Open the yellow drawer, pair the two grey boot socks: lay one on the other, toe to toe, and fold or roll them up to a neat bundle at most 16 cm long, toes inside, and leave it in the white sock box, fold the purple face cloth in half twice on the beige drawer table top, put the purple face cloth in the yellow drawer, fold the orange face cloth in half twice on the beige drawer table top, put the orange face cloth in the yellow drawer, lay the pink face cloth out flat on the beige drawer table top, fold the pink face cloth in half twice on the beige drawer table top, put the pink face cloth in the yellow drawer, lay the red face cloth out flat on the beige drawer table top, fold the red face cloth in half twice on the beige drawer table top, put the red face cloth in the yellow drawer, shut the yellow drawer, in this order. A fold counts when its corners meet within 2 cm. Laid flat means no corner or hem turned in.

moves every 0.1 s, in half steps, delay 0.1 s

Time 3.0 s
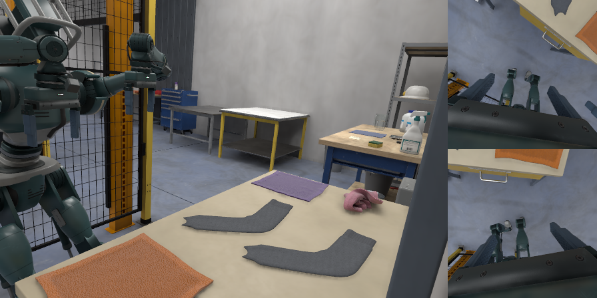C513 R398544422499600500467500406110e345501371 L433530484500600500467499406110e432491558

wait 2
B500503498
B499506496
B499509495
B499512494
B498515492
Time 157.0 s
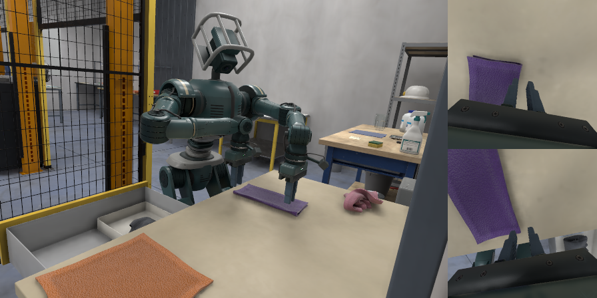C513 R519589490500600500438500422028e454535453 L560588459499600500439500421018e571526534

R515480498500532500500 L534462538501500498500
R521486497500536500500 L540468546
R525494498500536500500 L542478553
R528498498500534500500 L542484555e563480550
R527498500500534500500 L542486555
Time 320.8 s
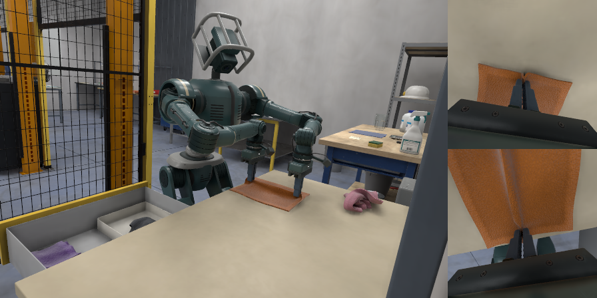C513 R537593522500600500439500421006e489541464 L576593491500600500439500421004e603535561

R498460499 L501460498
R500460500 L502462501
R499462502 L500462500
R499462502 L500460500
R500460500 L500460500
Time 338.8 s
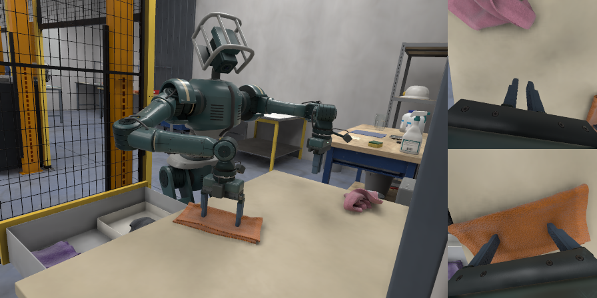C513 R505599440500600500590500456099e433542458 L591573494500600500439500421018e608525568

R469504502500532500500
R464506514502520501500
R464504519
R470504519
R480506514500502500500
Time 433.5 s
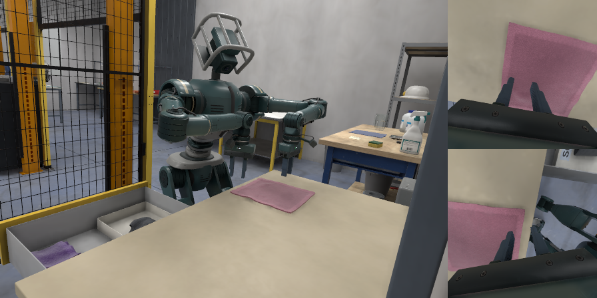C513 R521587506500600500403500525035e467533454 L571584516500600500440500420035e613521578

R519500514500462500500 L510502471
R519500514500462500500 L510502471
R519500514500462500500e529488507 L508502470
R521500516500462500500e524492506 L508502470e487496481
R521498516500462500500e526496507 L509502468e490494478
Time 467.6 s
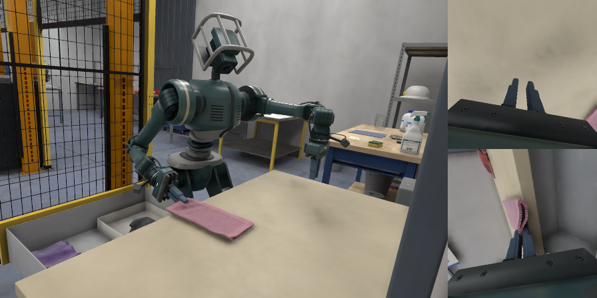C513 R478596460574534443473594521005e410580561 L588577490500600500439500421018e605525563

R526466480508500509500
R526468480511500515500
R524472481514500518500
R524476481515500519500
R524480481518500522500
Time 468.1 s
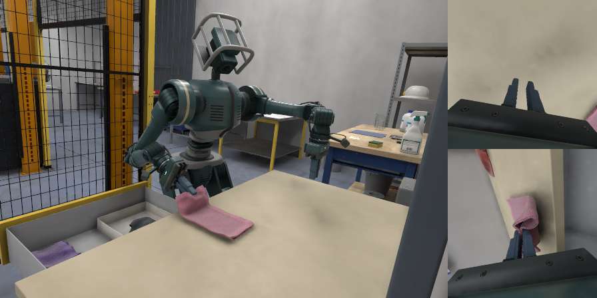C513 R485587455570547446463588528005e413588546 L588577490500600500439500421018e605525563

R524480481519500524500
R523480483519500524500
R522486484519500524500e521496382
R519492485519500524500
R520494486520500523500
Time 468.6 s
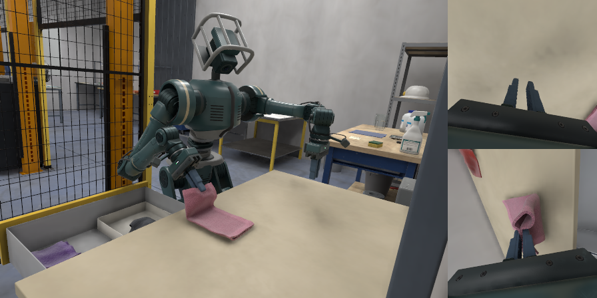C513 R491582450557568455446573542005e416590515 L588577490500600500439500421018e605525563

R519494487520498523500e515464396
R519494487519498524500e506450396
R518492486519500524500e508444403
R516494488518500522500e514442414
R516496488518500522500e522446424
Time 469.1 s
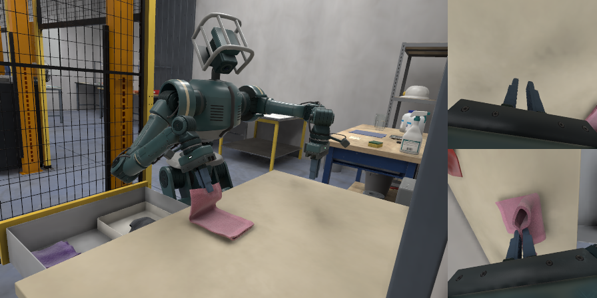C513 R496580446540586468432551552005e421579488 L588577490500600500439500421018e605525563

R516498488519500524500e530450433
R516500488519500524500e536454441
R516502488520500523500e538458451
R516504488518500522500e541462456
R516502488517500523500e544464462
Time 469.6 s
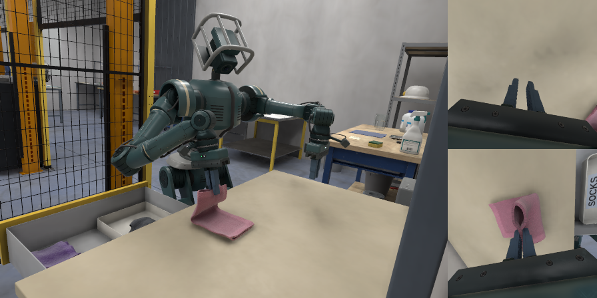C513 R501580443520597484423525559005e429566470 L588577490500600500439500421018e605525563

R518502489517498523500e546462463
R518502489520498523500e543454463
R519506487520500523500e539448465
R520508486517500523500e543446469
R522512484517500523500e547450474
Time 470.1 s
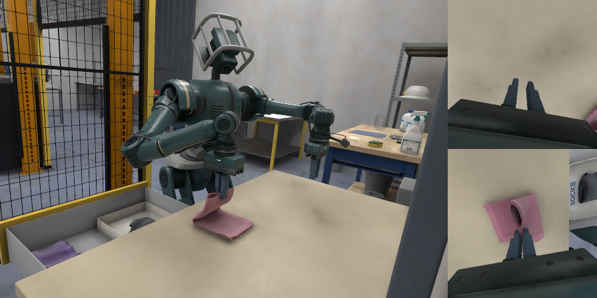C513 R506581439496600503421495561005e443552459 L588577490500600500439500421018e605525563

R522514484517500523500e553454480
R520514483517500523500e557456484
R522516484517500523500e563460489
R523522483517500520500e569466494
R524526481517500520500e578474502
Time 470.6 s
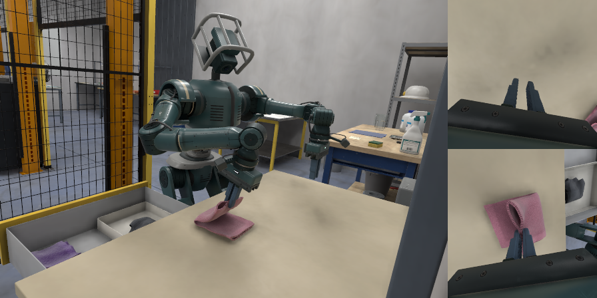C513 R511585435477596518424471558005e456542455 L588577490500600500439500421018e605525563

R524528481514500520500e587480510
R523532483511500518500e587484516
R520534483509500514500e586490523
R516530485506500508500e568496525
R514524491
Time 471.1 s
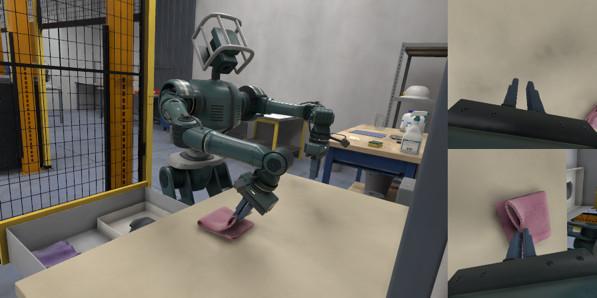C513 R517593430461587530431451553005e478537458 L588577490500600500439500421018e605525563

R507514495
hold
hold
hold
R500500500500500500512
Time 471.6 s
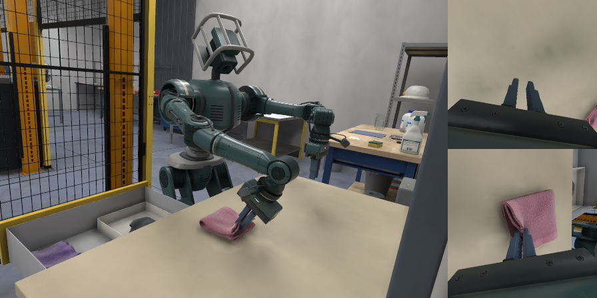C513 R519596429460587530431450553005e484537461 L588577490500600500439500421018e605525563

hold
R500498500
hold
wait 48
R500498500
hold
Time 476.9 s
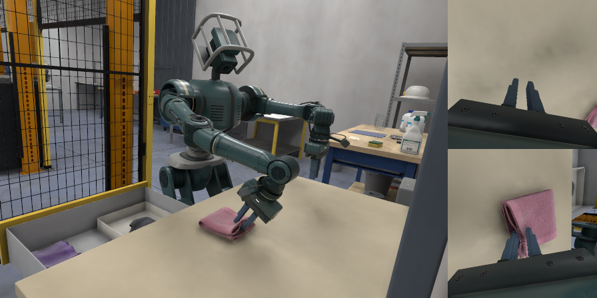C513 R519596429460587530431450553017e484537461 L588577490500600500439500421018e605525563

hold
hold
R504500495497500495500
R509498492494500489500
R513498488488500484500
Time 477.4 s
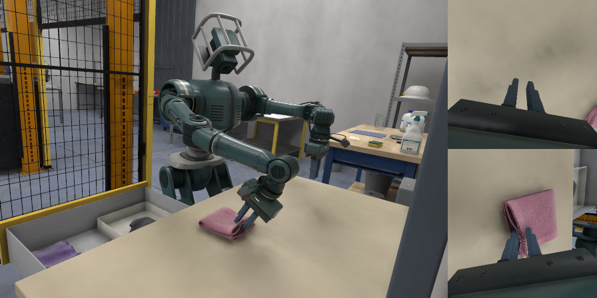C513 R519595428462588529430453554017e483537460 L588577490500600500439500421018e605525563

R517498483483500480500
R520500483484500478500
R522500484486500480500
R518498486486500482500
R515494489489500485500
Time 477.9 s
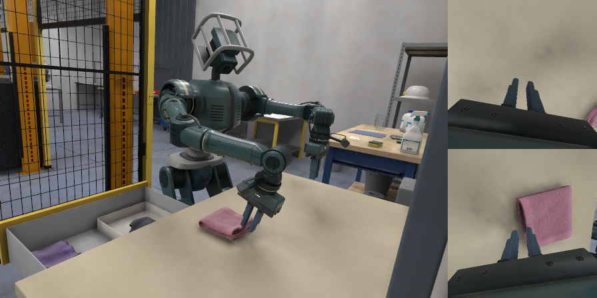C513 R525595424480597515423475559017e473537456 L588577490500600500439500421018e605525563

R509488492492500488500
R505484497494500492500
R503482497494500495500
R503482497495500496500
R500484497498500496500
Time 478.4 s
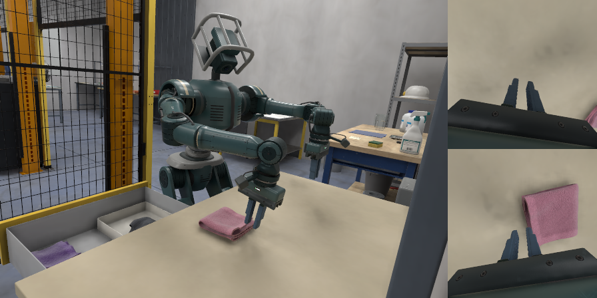C513 R526592423487599509422484560017e469536455 L588577490500600500439500421018e605525563

R501488498
R500494500498500499500
R502498501
hold
hold
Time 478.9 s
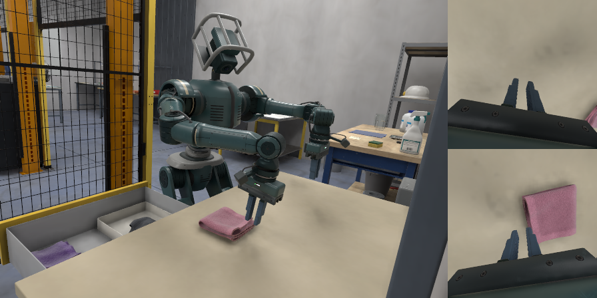C513 R527589423489599508421486560017e467534455 L588577490500600500439500421018e605525563

R495500503500500500540
R488500508500500497540
R480500514497500495540
R476500519495500493540
R473500519495500493540
R473502519497500495532
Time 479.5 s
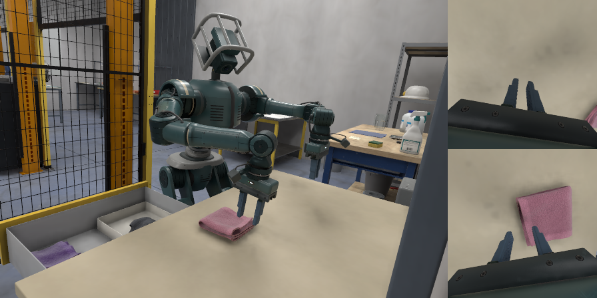C513 R523589426492600506421490560045e459535454 L588577490500600500439500421018e605525563

R474502520497502495500
R474504520497502495500
R473506519497500495500
R473506519
R473506519497500497500
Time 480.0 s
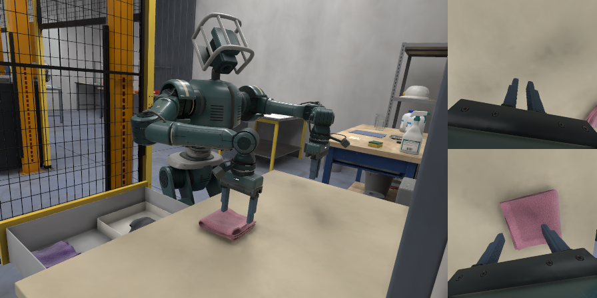C513 R516590431498600502421497561077e446536454 L588577490500600500439500421018e605525563

R476510519497500497500
R484520512498500496500
R492528506
R496526502
R499518502
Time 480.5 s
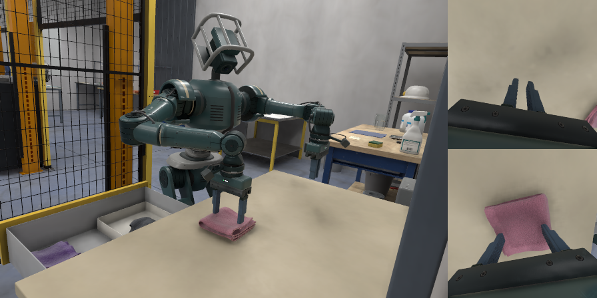C513 R510594435500600500421500561077e438538455 L588577490500600500439500421018e605525563

R499510502
hold
hold
R500502500
R500506500
hold
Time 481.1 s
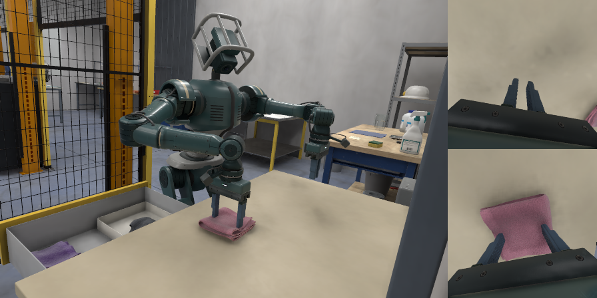C513 R510597435501600500421500561076e438539456 L588577490500600500439500421018e605525563

R500506500
R500506500
R500508500
hold
R500508500
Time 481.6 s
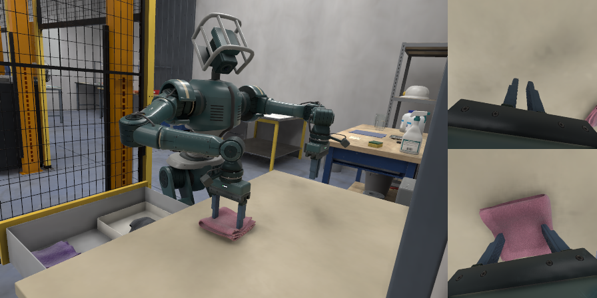C513 R510598435501600500421500561076e438539456 L588577490500600500439500421018e605525563

hold
R499508502
hold
R500510500
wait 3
R499508502502500501490
R499508502502500501490
R498508499500500500490
R498510499500500500490
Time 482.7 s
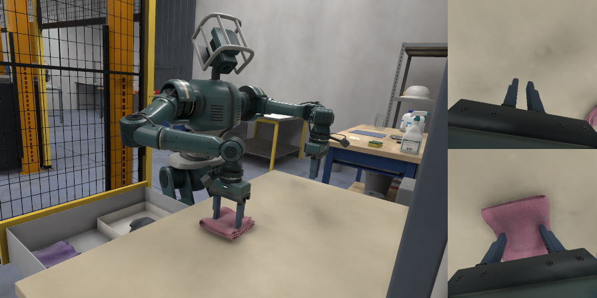C513 R510598435500600500421500561067e438539456 L588577490500600500439500421018e605525563

R498510499500500500490
R500508500502500501490
R499508502502500501490
R499510502500500500490
R497510500500500500490
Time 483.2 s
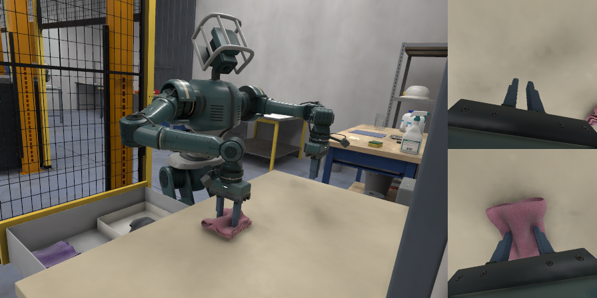C513 R510598435501600500421500561040e438539456 L588577490500600500439500421018e605525563

R497510500502500501490
R498510499502500501490
R500510500500500503490
R500510500499500502490
R497510500500500500490
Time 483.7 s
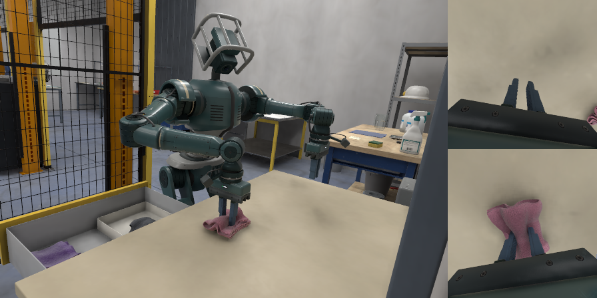C513 R510598435500600500421500561022e438539456 L588577490500600500439500421018e605525563

R497510500502500501490
R497510500502500501490
R500510500502500501490
R499510502502500501491
hold
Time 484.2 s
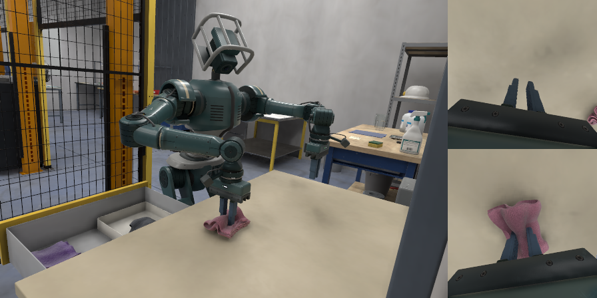C513 R510598435500600500421500561018e438539456 L588577490500600500439500421018e605525563

hold
hold
R497508500
hold
R499510502
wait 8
R498490499
R494478500
R483466498
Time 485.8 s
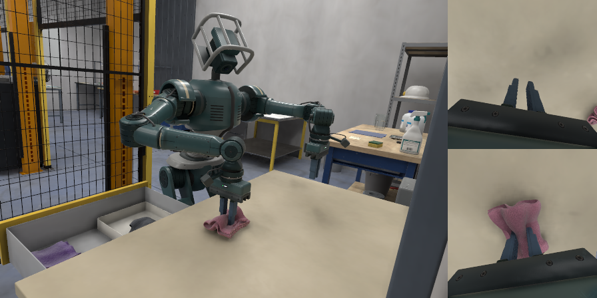C513 R510597435500600500421500561018e438539455 L588577490500600500439500421018e605525563

R470458495
R451462492
R439476491
R430482489
R429484490
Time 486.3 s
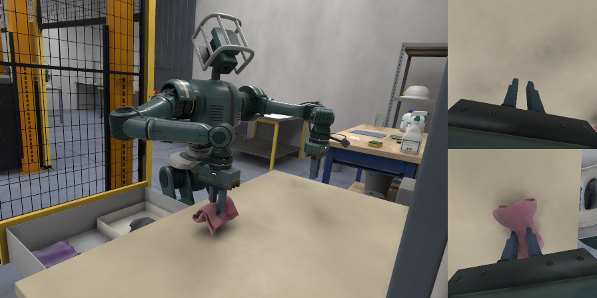C513 R500588433500600500421500561018e429535457 L588577490500600500439500421018e605525563

R429490493
R428496497
R428500500
R428502503
R428504506
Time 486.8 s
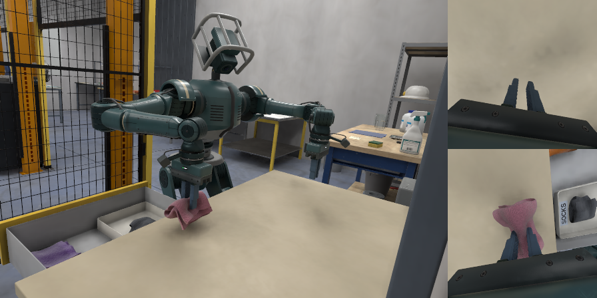C513 R481586432500600500421500561018e413530464 L588577490500600500439500421018e605525563

R428504506
R427506505
R427506505
R427506507
R427504507
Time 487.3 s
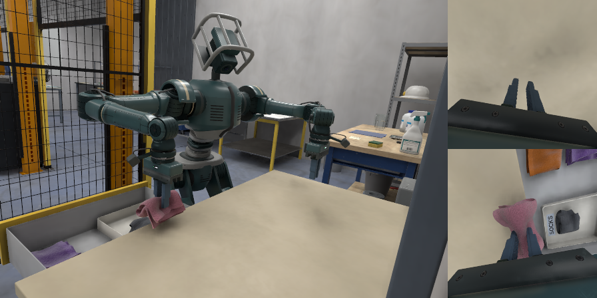C513 R461587433500600500421500561018e399525474 L588577490500600500439500421018e605525563

R431510511
R433516518
R435520523
R436522527
R436522527e473480546
